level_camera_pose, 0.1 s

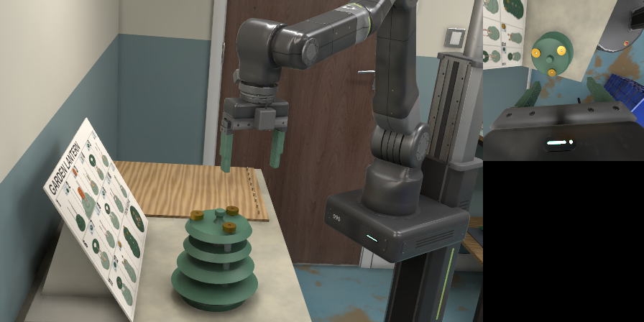R 49 368 1023, -1 100 0, 89 1 45, 93. Base. Camera 1478, 3 34 94, 100 -9 0
R512592506499600500589501545093 B500500500

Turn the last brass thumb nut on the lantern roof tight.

R515591508500600500577500563101
